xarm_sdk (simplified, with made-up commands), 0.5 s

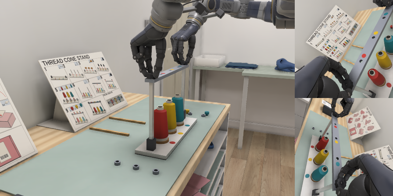R 427 -47 249, 0 0 -100, 47 89 0, 19, tips 14 29 124, 24 63 125, 6 64 125, -10 42 56, -22 41 51. L 421 268 250, 0 0 -100, -86 51 0, 20, tips 15 -30 124, 24 -65 125, 6 -64 125, -10 -42 56, -22 -42 51. Base. Camera 117 961 372, 40 -88 -25, -91 -42 0
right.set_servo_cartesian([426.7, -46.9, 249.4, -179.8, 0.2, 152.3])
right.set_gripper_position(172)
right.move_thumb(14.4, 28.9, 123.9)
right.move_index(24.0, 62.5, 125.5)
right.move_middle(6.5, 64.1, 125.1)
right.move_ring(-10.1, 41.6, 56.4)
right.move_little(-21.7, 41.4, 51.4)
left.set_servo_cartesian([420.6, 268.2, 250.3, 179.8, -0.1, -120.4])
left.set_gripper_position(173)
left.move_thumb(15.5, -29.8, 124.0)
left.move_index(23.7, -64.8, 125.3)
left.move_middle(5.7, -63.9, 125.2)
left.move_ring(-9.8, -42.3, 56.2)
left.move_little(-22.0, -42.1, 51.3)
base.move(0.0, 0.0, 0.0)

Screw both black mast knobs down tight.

right.set_servo_cartesian([426.8, -47.2, 249.6, -179.6, 0.1, 105.4])
right.set_gripper_position(40)
right.move_thumb(16.9, 49.1, 117.5)
right.move_index(22.4, 52.6, 122.2)
right.move_middle(5.9, 53.9, 120.9)
right.move_ring(-10.3, 41.6, 56.3)
right.move_little(-21.3, 41.2, 51.5)
left.set_servo_cartesian([422.8, 267.9, 250.2, 180.2, 0.1, -168.9])
left.set_gripper_position(36)
left.move_thumb(15.5, -49.7, 117.0)
left.move_index(21.9, -54.5, 122.0)
left.move_middle(5.4, -54.7, 121.7)
left.move_ring(-9.8, -42.4, 55.9)
left.move_little(-21.6, -41.6, 51.6)
